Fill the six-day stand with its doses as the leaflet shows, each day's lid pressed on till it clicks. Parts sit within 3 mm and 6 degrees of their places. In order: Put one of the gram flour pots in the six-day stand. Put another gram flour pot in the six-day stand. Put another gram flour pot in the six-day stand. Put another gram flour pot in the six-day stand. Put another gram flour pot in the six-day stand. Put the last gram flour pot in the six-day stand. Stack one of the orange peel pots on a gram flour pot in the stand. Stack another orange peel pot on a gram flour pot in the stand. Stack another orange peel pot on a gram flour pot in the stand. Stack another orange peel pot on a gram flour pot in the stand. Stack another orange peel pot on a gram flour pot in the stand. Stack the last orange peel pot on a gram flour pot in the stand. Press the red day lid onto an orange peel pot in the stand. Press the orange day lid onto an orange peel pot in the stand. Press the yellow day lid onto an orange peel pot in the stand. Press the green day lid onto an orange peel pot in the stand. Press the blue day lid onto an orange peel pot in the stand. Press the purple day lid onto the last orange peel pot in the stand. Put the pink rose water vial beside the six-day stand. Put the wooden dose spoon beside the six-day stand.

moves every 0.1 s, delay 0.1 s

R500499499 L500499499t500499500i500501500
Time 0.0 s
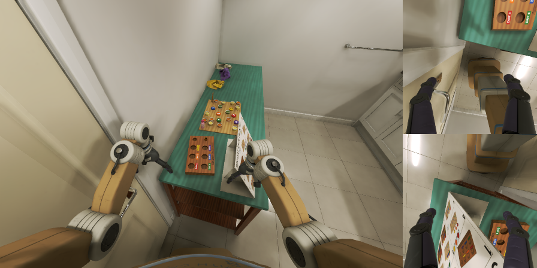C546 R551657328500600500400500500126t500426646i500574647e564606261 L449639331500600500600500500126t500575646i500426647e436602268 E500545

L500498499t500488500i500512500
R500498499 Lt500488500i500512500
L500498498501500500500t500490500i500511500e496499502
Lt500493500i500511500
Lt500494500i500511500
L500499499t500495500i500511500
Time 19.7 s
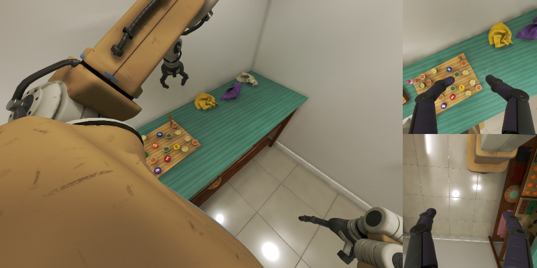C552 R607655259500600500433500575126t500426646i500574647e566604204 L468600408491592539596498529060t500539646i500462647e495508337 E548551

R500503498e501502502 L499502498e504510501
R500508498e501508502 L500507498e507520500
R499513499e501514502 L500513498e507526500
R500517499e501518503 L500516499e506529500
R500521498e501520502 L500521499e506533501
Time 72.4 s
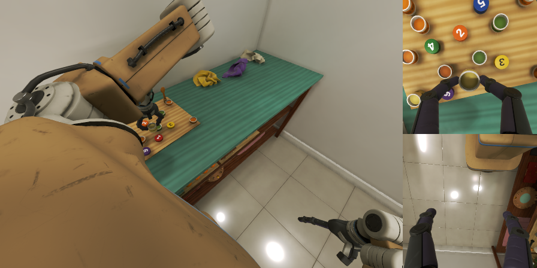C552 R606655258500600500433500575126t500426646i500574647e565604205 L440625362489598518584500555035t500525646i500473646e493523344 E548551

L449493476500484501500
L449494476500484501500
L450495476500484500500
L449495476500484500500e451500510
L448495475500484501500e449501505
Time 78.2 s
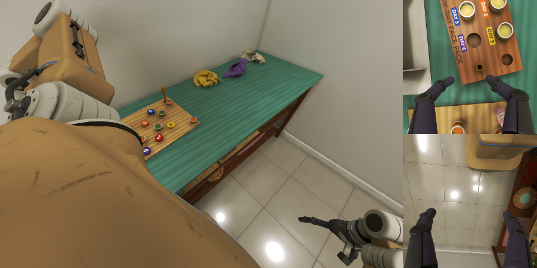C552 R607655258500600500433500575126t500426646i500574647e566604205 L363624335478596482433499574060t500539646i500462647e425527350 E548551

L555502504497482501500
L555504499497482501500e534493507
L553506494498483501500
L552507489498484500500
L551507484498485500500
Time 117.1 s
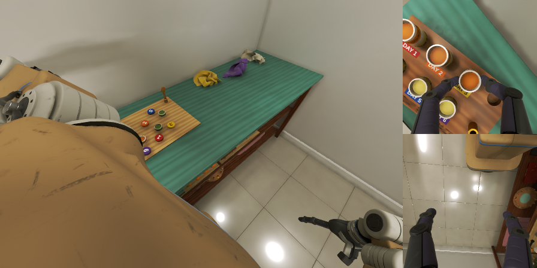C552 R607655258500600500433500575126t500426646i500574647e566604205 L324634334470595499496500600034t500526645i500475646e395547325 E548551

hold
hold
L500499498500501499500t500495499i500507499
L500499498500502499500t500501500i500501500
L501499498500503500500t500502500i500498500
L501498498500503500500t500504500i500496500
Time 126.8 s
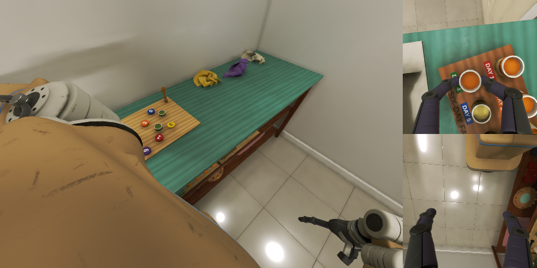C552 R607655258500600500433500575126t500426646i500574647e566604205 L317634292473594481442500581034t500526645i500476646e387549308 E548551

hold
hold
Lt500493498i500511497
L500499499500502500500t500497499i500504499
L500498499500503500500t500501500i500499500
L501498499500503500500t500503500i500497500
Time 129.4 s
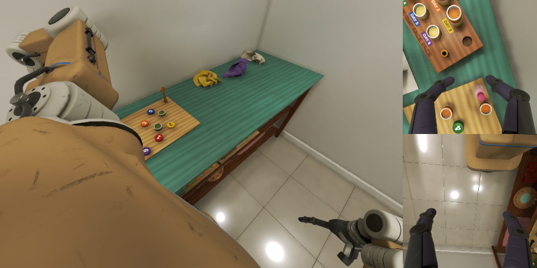C552 R606655258500600500433500575126t500426646i500574647e565604205 L361616362475596489461500592059t500538646i500462646e426530351 E548551

L539503537501504499500
L540505536501504498500
L535515531501504498500
L528525524
L516531514
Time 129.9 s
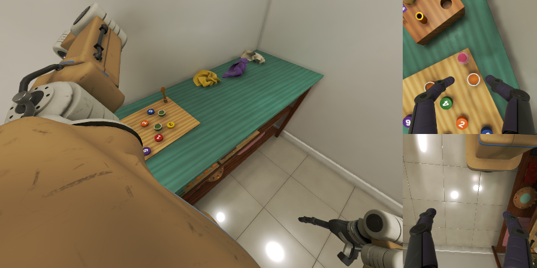C552 R606655258500600500433500575126t500426646i500574647e565604205 L381622381476597492468500595059t500538646i500462646e438530354 E548551

L505530504501501500500
L500518499
L500505498
hold
hold
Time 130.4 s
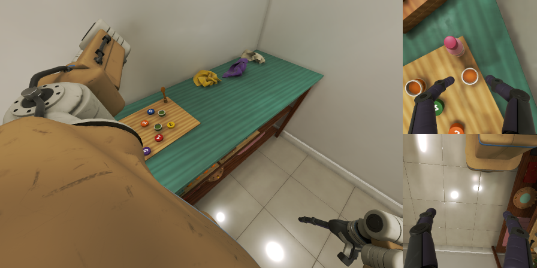C552 R606655258500600500433500575126t500426646i500574647e565604205 L384633383476597493468500595059t500538646i500462646e438538355 E548551

hold
hold
L499498497
hold
hold
hold
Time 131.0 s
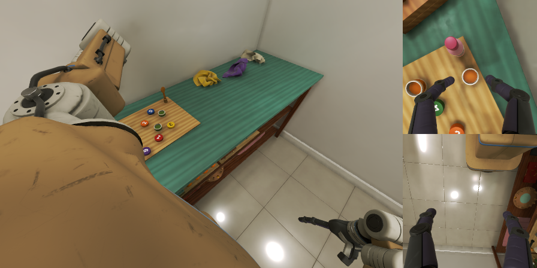C552 R606655258500600500433500575126t500426646i500574647e565604205 L384633383476597493469499595059t500538646i500462646e438538355 E548551

L500507498t500495500i500505500
L500517498
L499520498i500505500
L500517499t500496500i500505500
L500509499t500496500i500505500
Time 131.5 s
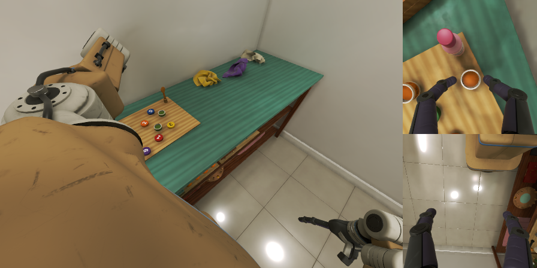C552 R606655258500600500433500575126t500426646i500574647e565604205 L383640383476597492468500595050t500534646i500467646e436542354 E548551

L501502499t500496500i500505500
Lt500496500i500505500
Lt500496500i500505500
Lt500496500i500505500
Lt500501500i500501500
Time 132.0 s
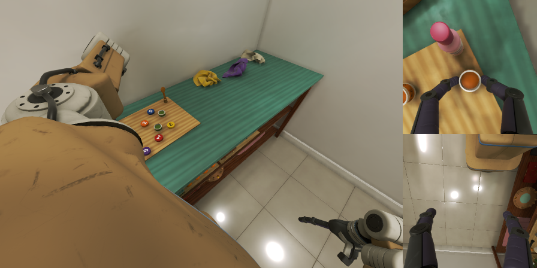C552 R606655258500600500433500575126t500426646i500574647e565604205 L384642383476597493468500595037t500528646i500474647e435544354 E548551

L500498498t500497499i500506498
Lt500493498i500511496
L500496498t500490498i500514496
L500483498t500490498
L501468499
L501455498i500514496
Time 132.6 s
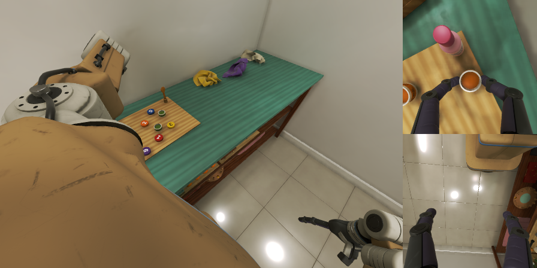C552 R606655258500600500433500575126t500426646i500574647e565604205 L383639383476597493469499595034t500527646i500475646e436542354 E548551

L498450495
L489456484
L480467471
L472479462499501500500
L469489458
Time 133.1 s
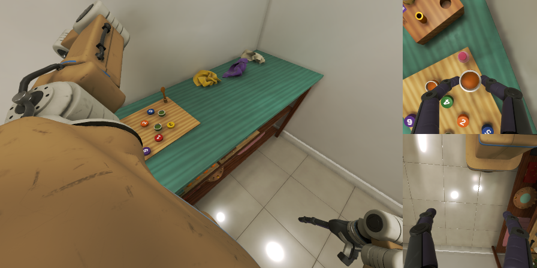C552 R606655258500600500433500575126t500426646i500574647e565604205 L379618377476597493469499595034t500527646i500475646e439529355 E548551

L469494456
L468495454500501500500
L469497455
L469499455
L468500454499501500500
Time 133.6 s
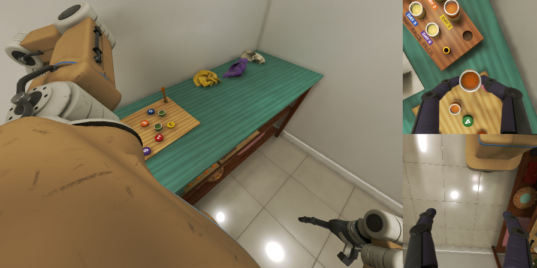C552 R606655258500600500433500575126t500426646i500574647e565604205 L363615355476597493471499596034t500527646i500475646e430529352 E548551

L468502455
L469503456
L470504455
L470505456501501500500
L469506454
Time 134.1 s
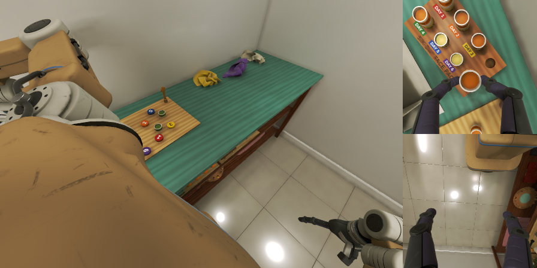C552 R607655258500600500433500575126t500426646i500574647e566604205 L346617331477597493472500596034t500527646i500475646e413534343 E548551

L470507454500501501500
L472508457500501501500
L476511463
L483512473
L491508486500501501500
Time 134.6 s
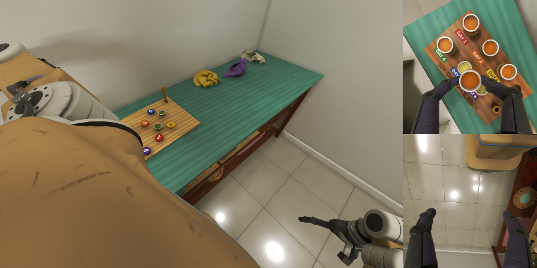C552 R607655258500600500433500575126t500426646i500574647e566604205 L331622309477597493473500596034t500527646i500475646e396541327 E548551

L497502494
hold
hold
hold
hold
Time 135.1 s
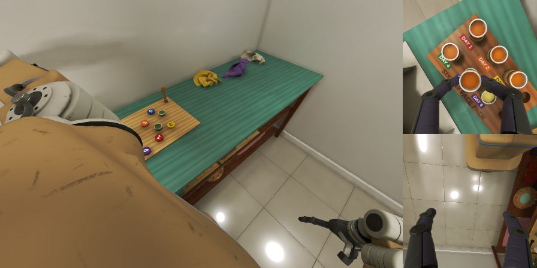C552 R607655258500600500433500575126t500426646i500574647e566604205 L328625306476597493474500597034t500527646i500475646e394542324 E548551

hold
L501499500
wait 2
L500498499
hold
L500505499
L500516499
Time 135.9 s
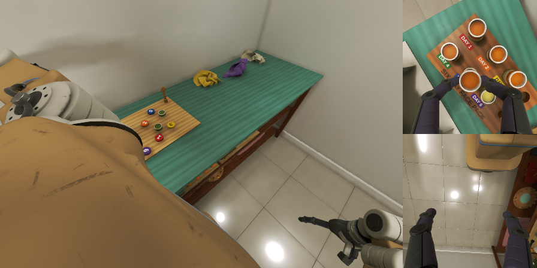C552 R607655258500600500433500575126t500426646i500574647e566604205 L328625306476597493474500597034t500527646i500475646e394542324 E548551

L500521498
L500519498
L501512499
hold
hold
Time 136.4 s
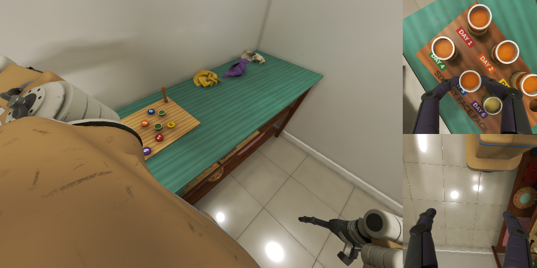C552 R607655258500600500433500575126t500426646i500574647e566604205 L328634306476597493474500597034t500526646i500475646e394545323 E548551

hold
L500499499501499500500t500493498i500510498
L500499499501498500500t500498499i500503499
L500499499500497500500t500501500i500499500
L500498499500497500500t500503500i500497500
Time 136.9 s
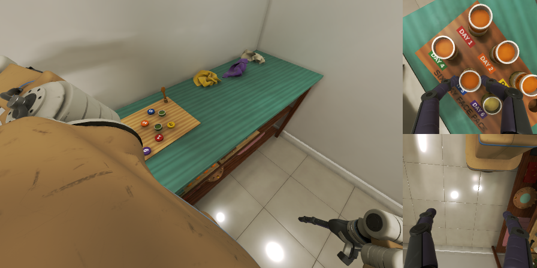C552 R607655258500600500433500575126t500426646i500574647e566604205 L328634306476597494472499596036t500527646i500474646e393545323 E548551

L500496499500497500500t500505500i500495500
L500493499t500512500i500488500
L501483499500501500500t500509500i500490500
L505474501500504499500
L518473510500499499500
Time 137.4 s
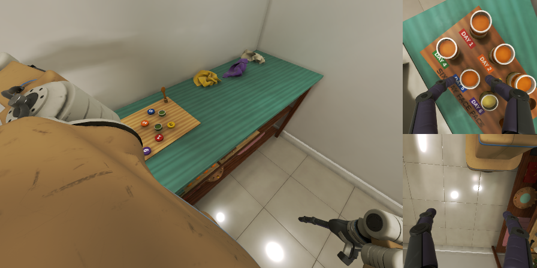C552 R607655258500600500433500575126t500426646i500574647e566604205 L329629306476597493470500596058t500538646i500464646e394544324 E548551

L533477520500493499500
L542485527501488499500
L546492529501487498500
L546498528500486498500
L546501528500486498500e538489527
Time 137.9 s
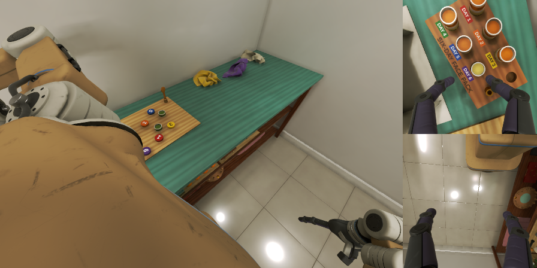C552 R607655258500600500433500575126t500426646i500574647e566604205 L347621318478597491456499590060t500539646i500462646e408536340 E548551

L545503529500486498500
L545504529500486498500
L546505530501487498500
L544505528501487498500
L544506528501487498500
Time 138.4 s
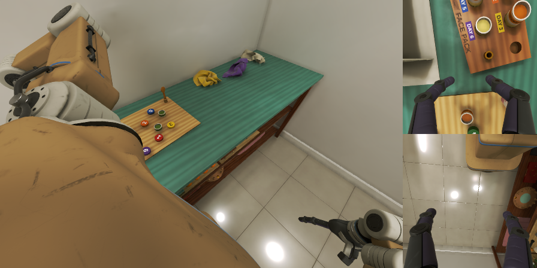C552 R606655258500600500433500575126t500426646i500574647e565604205 L372624334484598487435499576060t500539646i500462646e428529351 E548551

L543508528500487499500
L544510529500487499500
L542510527501487499500
L535512523501489499500
L526513517501492499500
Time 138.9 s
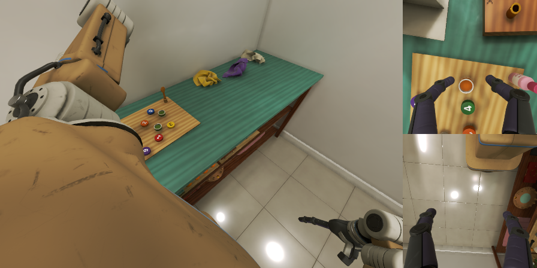C552 R606655258500600500433500575126t500426646i500574647e565604205 L395629350488598485419499558060t500539646i500462646e444525355 E548551

L513508508
L505502502
hold
hold
L500508498t500495500i500505500
L500518498
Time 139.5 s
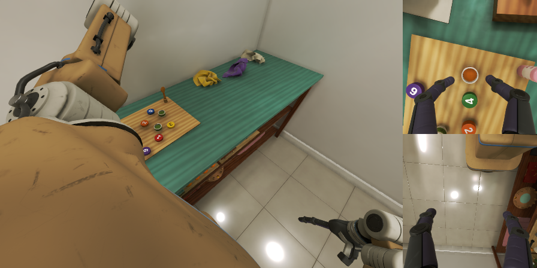C552 R606655258500600500433500575126t500426646i500574647e565604205 L400632353490598485416500554060t500539646i500462646e447525355 E548551

L499521498t500495500i500505500
L500517498t500496500i500505500
L501509498t500496500i500505500
L500502499t500496500i500505500
Lt500496500i500505500
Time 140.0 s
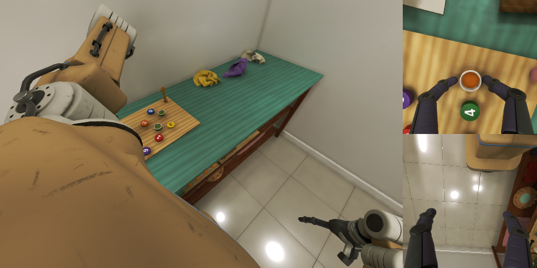C552 R606655258500600500433500575126t500426646i500574647e565604205 L400642353490598485416500554045t500532646i500469646e444532356 E548551

Lt500496500i500505500
Lt500496500i500505500
Lt500499500i500501500
Lt500497500i500505499
Lt500493498i500511497
L500496498t500490497i500515495
L500484498i500514496
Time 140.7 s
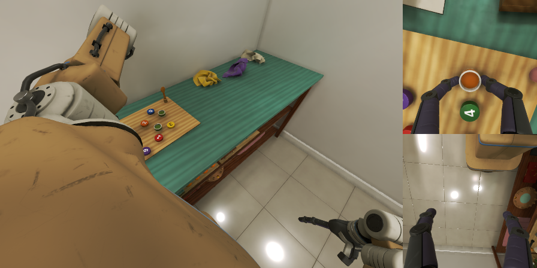C552 R606655258500600500433500575126t500426646i500574647e565604205 L400642353490598485416500554035t500527646i500475646e444532356 E548551

L497472497t500490498i500515496
L485468491500503500500
L472470484500505500500
L462477478500507499500t500490497
L458484476500508499500
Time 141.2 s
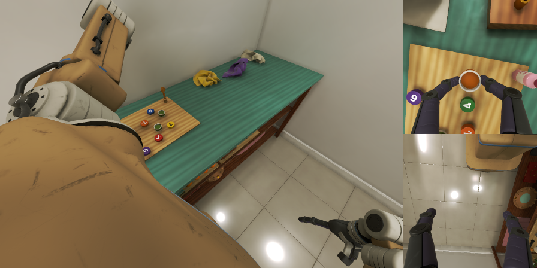C552 R606655258500600500433500575126t500426646i500574647e565604205 L393630350489598486418499557034t500526646i500475646e444525355 E548551

L456488475500509500500
L455489475500509501500
L455490474500509501500
L455492474500509500500
L455494474501508500500
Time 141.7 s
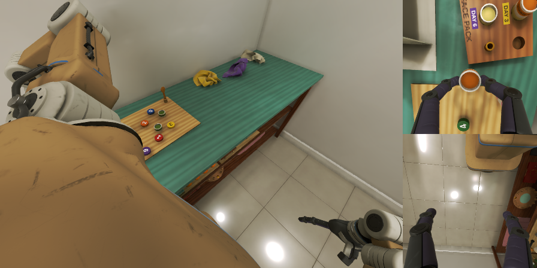C552 R606655258500600500433500575126t500426646i500574647e565604205 L371623337487598487428500570034t500526646i500475646e427529351 E548551

L456496475501508500500
L456497475500509501500
L458499476500509501500
L464503479501507501500
L474506483501505500500
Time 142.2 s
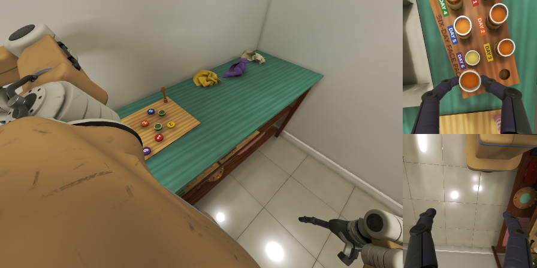C552 R607655258500600500433500575126t500426646i500574647e566604205 L347622325486598489441501580034t500526646i500475646e407536339 E548551

L485504490
hold
L500499499
hold
L500501499
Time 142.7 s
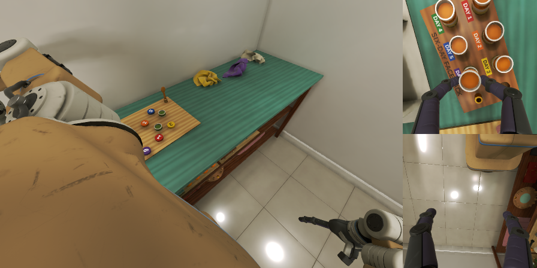C552 R607655258500600500433500575126t500426646i500574647e566604205 L340624321485598490444500583034t500526646i500475646e400540332 E548551

L500510500
L500520500
L501521500
L501515499
L500508499
